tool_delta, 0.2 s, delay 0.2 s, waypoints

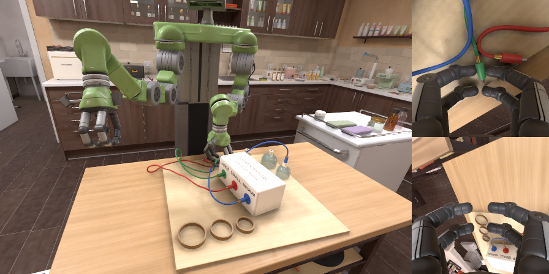R -244 253 464, 15 92 -37, -5 38 92, 21, tips 19 -18 130, 18 18 130, -18 18 131, -18 -18 131. L 76 470 787, 3 100 5, -89 0 46, 10, tips 18 13 131, 18 -13 131, -18 -10 130, -18 10 131. Base. Camera 479, 2 41 91, 100 -5 0

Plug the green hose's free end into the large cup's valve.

R499500499499501500501t500499500i500500500m500500500r500500500 L499499496500500506490t500484488i500525483m500523484r500477484 B500500500
